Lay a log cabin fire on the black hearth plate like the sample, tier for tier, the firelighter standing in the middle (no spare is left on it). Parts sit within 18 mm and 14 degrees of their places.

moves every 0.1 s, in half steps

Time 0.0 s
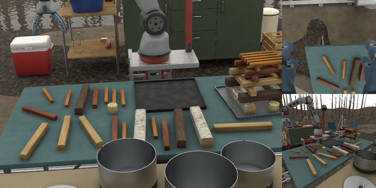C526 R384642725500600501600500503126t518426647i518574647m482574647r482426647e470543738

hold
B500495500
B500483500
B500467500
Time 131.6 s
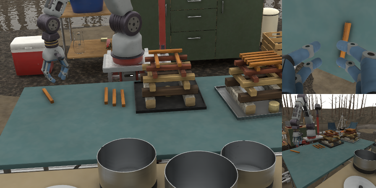C526 R394682671501600500414501449028t518478646i518522646m482522646r482478647e439546711

R432546499501516503500
R454538500501508503500
R478522499
R493506501500502500500
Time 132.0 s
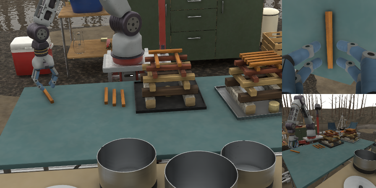C526 R384690671500600500410500456028t518478646i518522646m482522646r482478647e429553707

R500500500
hold
hold
hold
R501524498
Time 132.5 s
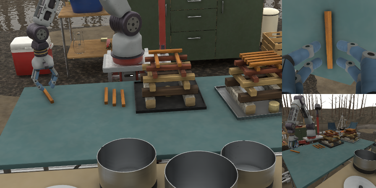C526 R384690671500600500410500457028t518478646i518522646m482522646r482478647e429553707

R501546498500498500500
R501550498
R500536500i500499500m500499500r500502500
R500524500t500504500i500495500m500496500r500505500
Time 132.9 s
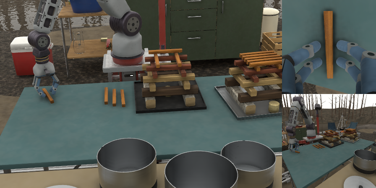C526 R384699671500600500410500456028t518478646i518522646m482522646r482478646e424557703

R500514500t500507500i500492500m500492500r500508500
Rt500510500i500491500m500490500r500505500
R500502500t500504500i500495500m500496500r500505500
Rt500504500i500496500m500496500r500505500
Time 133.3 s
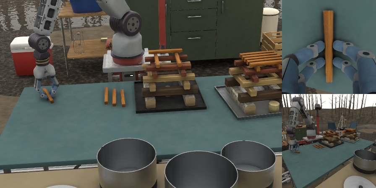C526 R384701671500600500410500456013t518486646i518515647m482514647r482484647e423558702

Rt500502499i500496498m500497498r500504498
Rt500506498i500489496m500490496r500510496
Rt500510495i500483492m500484493r500515493
R500494500i500484493
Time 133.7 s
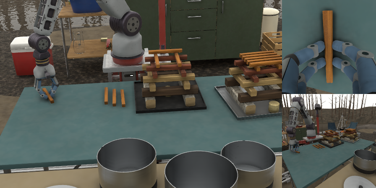C526 R384701671500600500410500456010t518486646i518513646m482513646r482486646e423558702

R503462499500498500500m500486494
R512428500501494498500i500486494
R538412498502486497500
R564416497504478493500
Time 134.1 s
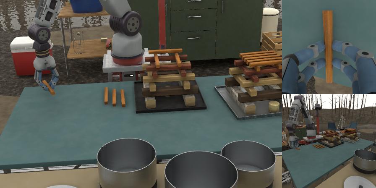C526 R387688670501600501413501451010t518487646i518513646m482513646r482487646e431551707

R582426497505476491500
R589438497505476491500
R596446496507474492500
R599450496507474492500
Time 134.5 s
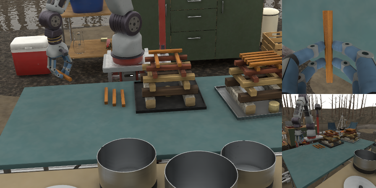C526 R406674670506600505423508436010t518487646i518513646m482513646r482487646e447543714

R601454495507476492500
R603456496507476492500
R603460496507476492500
R603462496507476492500
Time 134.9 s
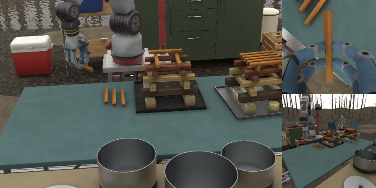C526 R428665669509599512437514424010t518487646i518513646m482513646r482487646e461538720

R604464494507476492500
R607466493508476493500
R609468494508476493500
R609470494508476493500
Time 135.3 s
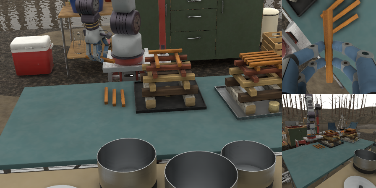C526 R451657668510598519452521415010t518487646i518513646m482513646r482487646e470536726

R609470494507476495500
R609474494507474495500
R610476495507476495500
R611478493509476496500
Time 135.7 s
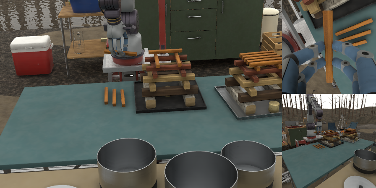C526 R474651668508596526469527409010t518487646i518513646m482513646r482487646e475535728

R612478492509476496500
R612482492509476496500
R611484493509476496500
R613488494509476496500
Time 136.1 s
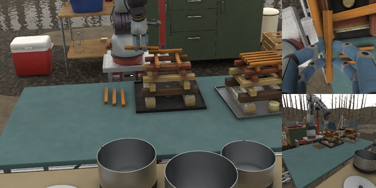C526 R498647667504594534487534407010t518487646i518513646m482513646r482487646e480536724

R611496493509476496500
R605506492508478498500
R579516494507486499500
R552524497504492500500
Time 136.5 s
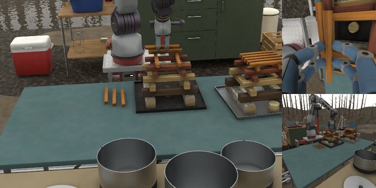C526 R519647666498592539501539408010t518487646i518513646m482513646r482487646e488539715

R524518498
R508506498499500497500
hold
R500500500
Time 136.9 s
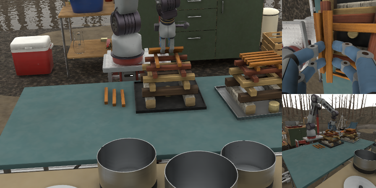C526 R522649666499592540503540408010t518487646i518513646m482513646r482487646e490540713

R500502500
R500514500
R498524499500498500500t500507497i500489496m500490496r500511496
R498524499t500503499i500496499m500496499r500504499
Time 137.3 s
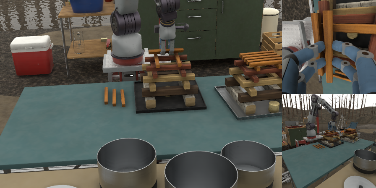C526 R522652666499592540503540408010t518487646i518513646m482513646r482487646e490540712

R500516500t500499500i500501500m500501500r500499500
R500508500
Rt500499500r500499500
Rt500499500i500501500m500501500
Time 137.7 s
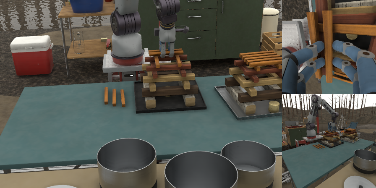C526 R522654666498592540504540408013t518485646i518514646m482514646r482485646e491541710

Rt500498500i500502500m500502500r500498500
hold
hold
Ri500503500m500502500r500499500
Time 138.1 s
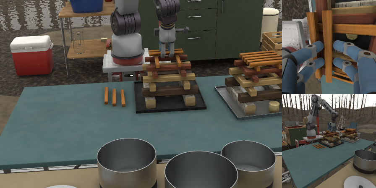C526 R522654666498592540504540408017t518483646i518516646m482516646r482483646e491541710

Rt500499500m500503500r500499500
Rr500499500
hold
hold
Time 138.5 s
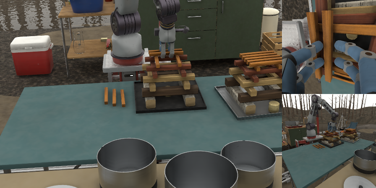C526 R522654666498592540504540408020t518482646i518518646m482518646r482482646e491541710

R500496500
R500468500500502500500
R496440500498508499500t500498500i500502500m500501500r500498500
R485434498496520500500
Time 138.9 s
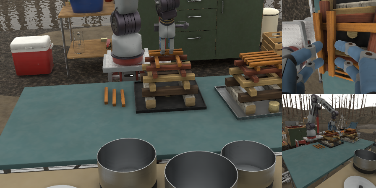C526 R521648666500592539501539408021t518482646i518519646m482519646r482481646e489539714

R473444494493530501500
R457462492492534502500
R443484491492536502500
R438504488491536504500
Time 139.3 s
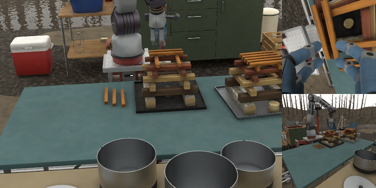C526 R513640664508594533479534408024t518480646i518520646m482519646r482480646e482536723

R440516489491536504500
R442524488491534504500
R443530491491534504500
R446536490490536506500
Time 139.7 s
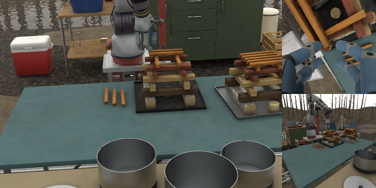C526 R500644662513596524454527415024t518480646i518520646m482520646r482480646e479536727

R449538492492536507500
R452540492492534507500
R452542492492534507500
R456546494493536508500
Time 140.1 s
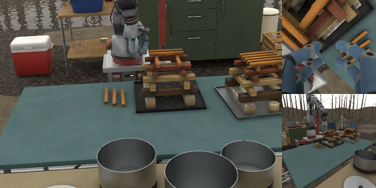C526 R490653659514598514433520429024t518480646i518520646m482520646r482480646e477536727

R458548493493536508500
R461550492493534508500
R463552493493534508500
R466554495495536509500
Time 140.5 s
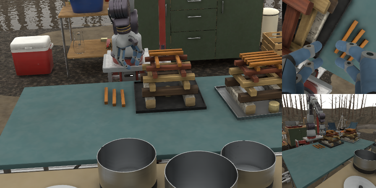C526 R481664658511599507415513448024t518480646i518520646m482520646r482480646e475537722

R469554494495536509500
R473556494497536510500
R474558497497536510500
R480560495496534511500
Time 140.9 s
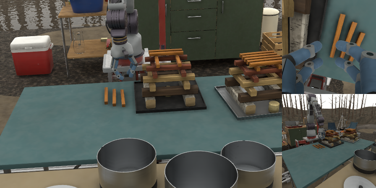C526 R475676656506600502404506473024t518480646i518520646m482520646r482480646e474539713

R485560498497532510500
R492558498498526508500
R494550499500518504500
R497530501
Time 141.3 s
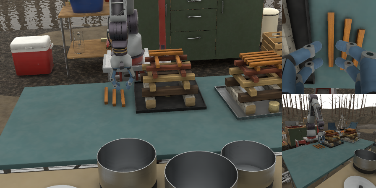C526 R472688656501600500400501492024t518480646i518520646m482520646r482480646e474543702

hold
R500500500499500502500
hold
hold
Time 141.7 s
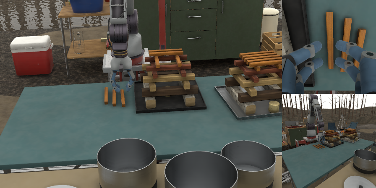C526 R472690656500600500400500493024t518480646i518520646m482520646r482480646e474544700

R499524502
R499548502
R499552502
R500538500i500499500r500501500
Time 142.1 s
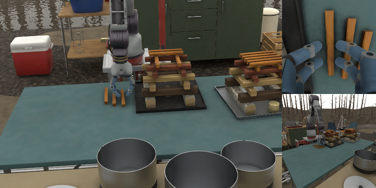C526 R472697656500600500400500493024t518480646i518520646m482520646r482480646e473547693

R500524500t500504500i500496500m500496500r500505500
R500514500
Ri500496500r500505500
Rt500504500i500496500m500496500r500505500
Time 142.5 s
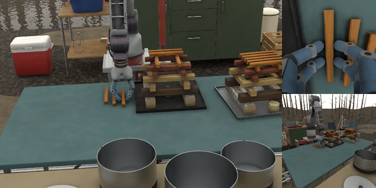C526 R472701656500600500400500493017t518484646i518517646m482516646r482484646e473550689

Ri500496500r500504500
Rt500504500i500496500m500496500
Rt500501500i500497499m500497499r500504499
Rt500505497i500491496m500491496r500510495
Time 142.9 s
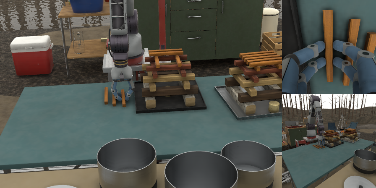C526 R472701656500600500400500493012t518486647i518514647m482515646r482486647e473549689

R500496500t500509495i500485493m500485493r500516492
R500468500501496498500t500510495r500516492
R500436500499492497500r500515493
R504420500500480496500t500509497r500515494
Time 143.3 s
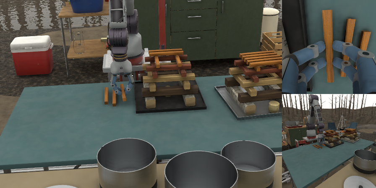C526 R472692656501600500401501488010t518487645i518513646m482514646r482488646e473546696

R507420499502470492500m500485494
R512420500503466490500
R518422501503464490500
R522422501503464490500
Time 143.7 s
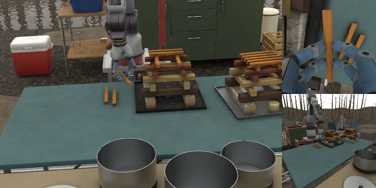C526 R475675656507600503407508463010t518487646i518513646m482513646r482488646e474539712

R525424500505464491500
R530426500505464491500
R532428500505464491500
R536430502507466492500
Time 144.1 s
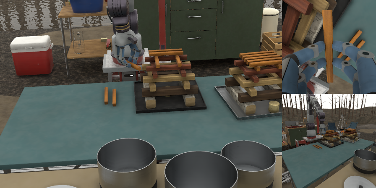C526 R482659657512599509421515441010t518487646i518513646m482513646r482488646e475536723

R541432500507466492500
R543434501507464492500
R546436500508464493500
R550438500508466493500
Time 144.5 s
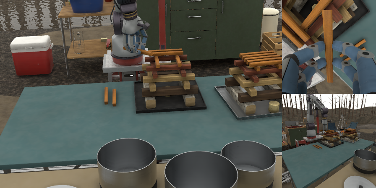C526 R491644657513598517440522423010t518487646i518513646m482513646r482488646e477536728

R555442501508466493500
R561448502510464494500
R565454502510464494500
R570464502509466496500
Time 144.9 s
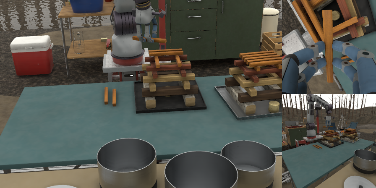C526 R505633658511596527463529412010t518487646i518513646m482513646r482488646e479536727

R572478501509466496500
R572508501511464497500
R565534502511464497500
R547558501510466499500
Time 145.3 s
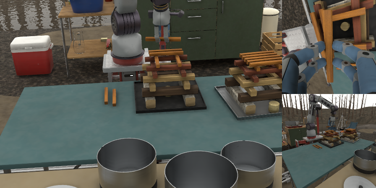C526 R519636659504593536488536408010t518487646i518513646m482513646r482488646e485538718

R530568500508468498500
R516566500506476497500
R506554501504486497500
R500530500500494500500
